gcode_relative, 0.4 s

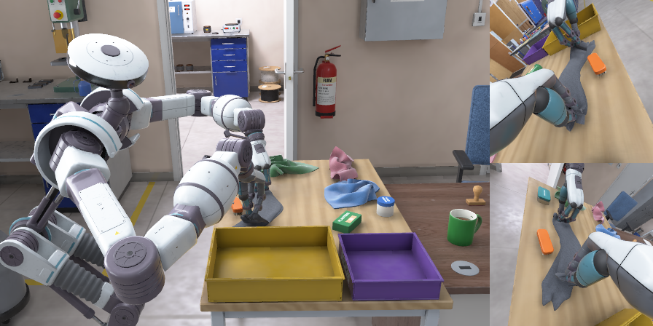R 593 -138 63, -3 -5 -100, 54 84 -6, 0, tips 20 50 153, 28 60 154, 6 63 155. L 622 119 22, 0 0 -100, -37 93 0, 0, tips 19 -46 153, 32 -61 154, 6 -64 154. Base. Camera 621 -1490 757, -3 93 -37, 100 2 -3

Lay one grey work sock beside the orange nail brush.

T1 G91 G1 X10.7 Y20.8 Z18.4 A-4.2 B2.5 C4.3 S0.0
